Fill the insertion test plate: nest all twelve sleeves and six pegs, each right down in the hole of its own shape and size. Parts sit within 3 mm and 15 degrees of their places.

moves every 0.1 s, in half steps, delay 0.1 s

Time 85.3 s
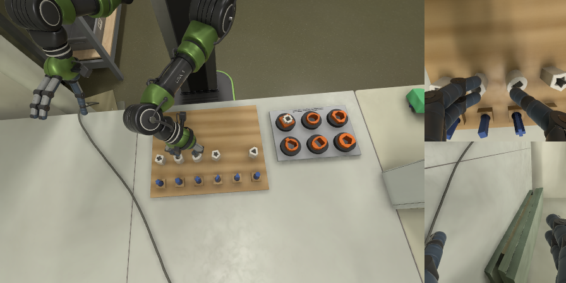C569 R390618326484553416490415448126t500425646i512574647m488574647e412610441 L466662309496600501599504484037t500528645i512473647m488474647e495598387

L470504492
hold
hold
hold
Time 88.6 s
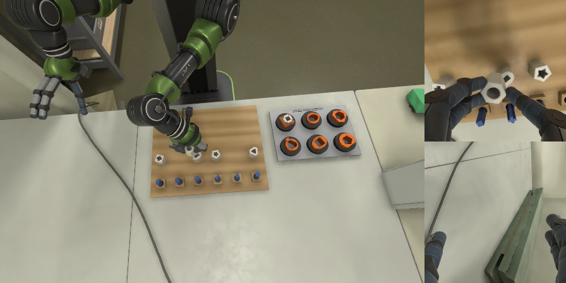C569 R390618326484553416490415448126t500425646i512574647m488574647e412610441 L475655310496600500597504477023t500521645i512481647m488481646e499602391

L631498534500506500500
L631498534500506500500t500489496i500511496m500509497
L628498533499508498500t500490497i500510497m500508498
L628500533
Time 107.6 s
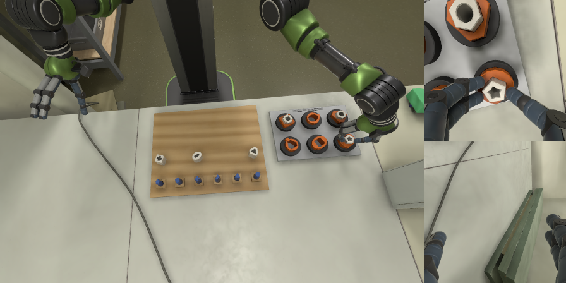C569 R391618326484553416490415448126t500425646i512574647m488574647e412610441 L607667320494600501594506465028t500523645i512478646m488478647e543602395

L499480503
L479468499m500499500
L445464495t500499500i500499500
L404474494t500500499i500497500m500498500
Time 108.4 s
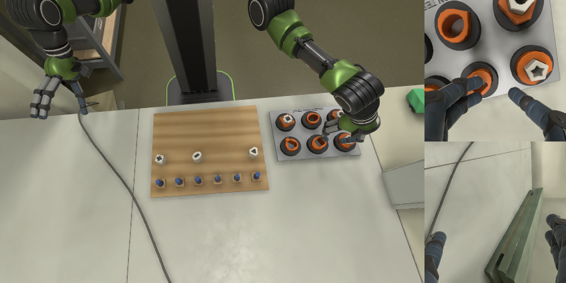C569 R391618326484553416490415448126t500425646i512574647m488574647e412610441 L588662318495600501594505466033t500526645i512475647m488476647e534606400

L361500490
L361500490500500500500
L361498490
L361498490
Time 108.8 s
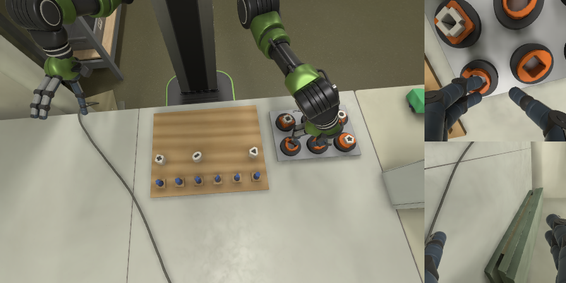C569 R391618326484553416490415448126t500425646i512574647m488574647e412610441 L564662315495600501594505466034t500527645i512475647m488476647e526608404

L362498488
L362500488501498502500
L362500489
L361500490500498500500
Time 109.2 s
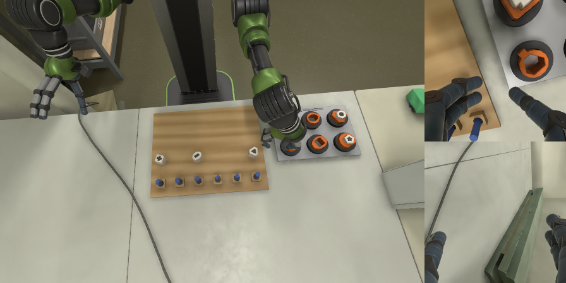C569 R391618326484553416490415448126t500425646i512574647m488574647e412610441 L540662313496600501594504467034t500527645i512475647m488475647e520609405

L361498490
L360498488
L362498489
L362498489
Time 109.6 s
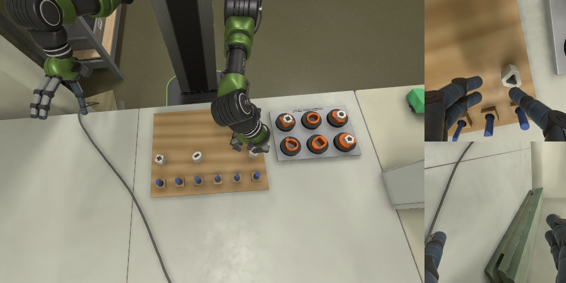C569 R391618326484553416490415448126t500425646i512574647m488574647e412610441 L516662311496600501594504467034t500527645i512475647m488475647e515608401

L362498489
L365500490
L372502491500498500500
L393504493
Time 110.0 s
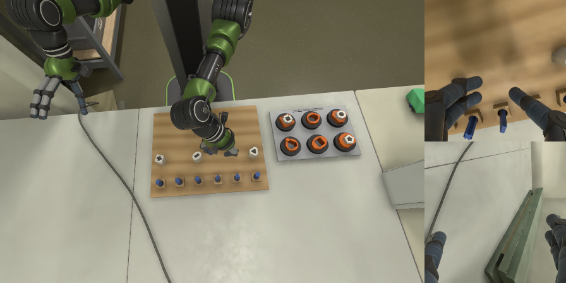C569 R390618326484553416490415448126t500425646i512574647m488574647e412610441 L493662308496600501594504467034t500527645i512475647m488476647e507605395

L420504495
L453506498501500502500
L478502499
hold
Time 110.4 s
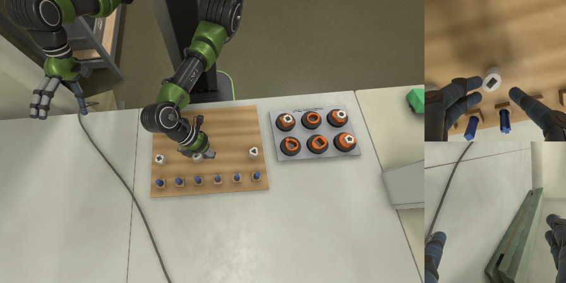C569 R390618326484553416490415448126t500425646i512574647m488574647e412610441 L477663307497600501595503468034t500527645i512475647m488475647e500601390

hold
hold
hold
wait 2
L504500503
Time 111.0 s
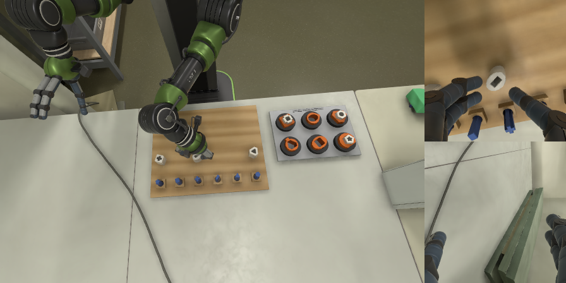C569 R390618326484553416490415448126t500425646i512574647m488574647e412610441 L476663307496600501595504468034t500527645i512475647m488476647e499601389

hold
hold
hold
L501506502
L503514501
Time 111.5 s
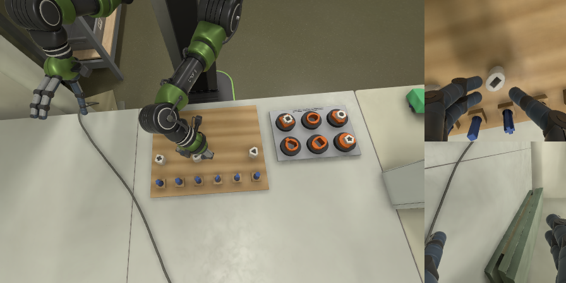C569 R390618326484553416490415448126t500425646i512574647m488574647e412610441 L476663307496600501595504468034t500527645i512475647m488476647e499601390

L503520501499500498500
L503524501
L501524502
L501522502
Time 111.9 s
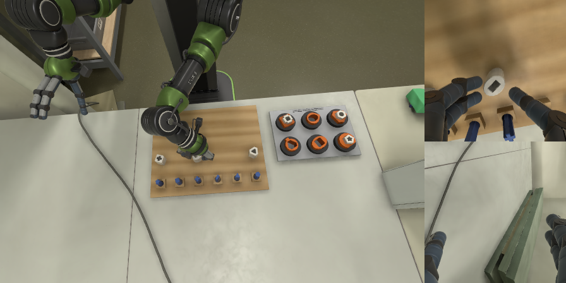C569 R390618326484553416490415448126t500425646i512574647m488574647e412610441 L477667307497600501595503468034t500527645i512475647m488476647e499601389

L501514502
hold
hold
Lt500496500i500504500m500505500
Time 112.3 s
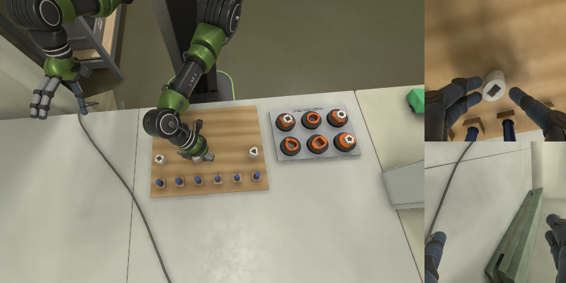C569 R390618326484553416490415448126t500425646i512574647m488574647e412610441 L477669307497600501595503468034t500527645i512475647m488475647e499601389

Li500505500m500506500
Lt500495500i500505500m500506500
Lt500496500i500505500m500506500
Lt500496500i500505500m500506500
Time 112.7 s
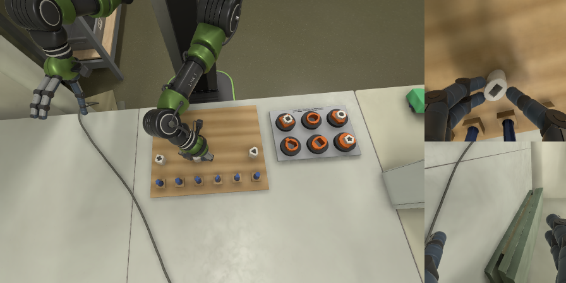C569 R390618326484553416490415448126t500425646i512574647m488574647e412610441 L477669307497600501595503468025t500522645i512480647m488481647e499601389

Lt500495500i500505500m500506499
Lt500499500i500501500m500502499
Lt500494498i500504498m500504498
Lt500490496i500507497m500507497
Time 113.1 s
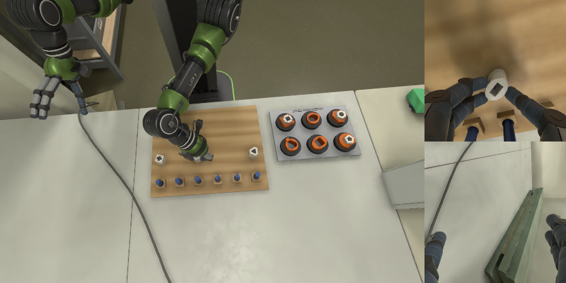C569 R390618326484553416490415448126t500425646i512574647m488574647e412610441 L477669307497600501595503468021t500521646i512482647m488484647e499601389

Lt500488496i500509497m500509497
L501496502t500488496i500509497m500509497
L501484502i500510497m500509497
L504468503t500489496
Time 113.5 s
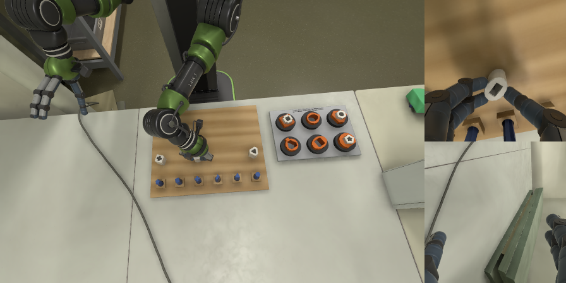C569 R390618326484553416490415448126t500425646i512574647m488574647e412610441 L477669307497600501595503468018t500519645i512482646m488485646e499601389

L519442507500504500500m500510497
L540426514
L574430525500506500500
L602448534500506500500t500488496
